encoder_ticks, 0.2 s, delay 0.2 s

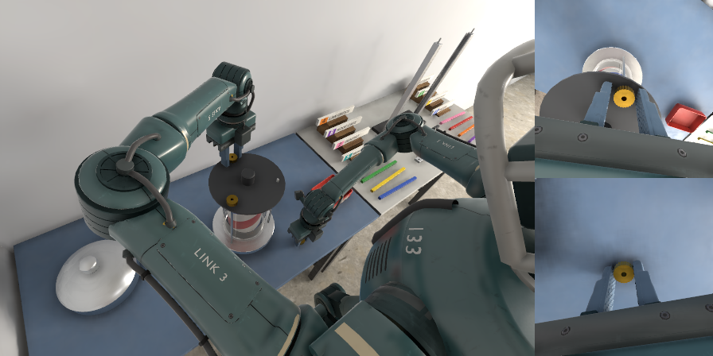R joints 72 22 -114 108 -118 68 -84, 321 -53 16, 1 0 -100, -1 -100 0, 25. L joints 104 22 -103 80 -76 84 -109, 520 88 280, 1 0 -100, 26 -97 0, 33. Torso joints 410. Base. Camera 122 315 766, 47 -43 -77, -56 -82 11
2866,2296,753,3277,706,2825,1095,25,3230,2296,874,2962,1182,3006,813,33,410,0,0,2048

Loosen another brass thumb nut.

2862,2294,750,3271,704,2821,1092,19,3223,2295,884,2958,1176,3015,695,20,409,0,0,2048
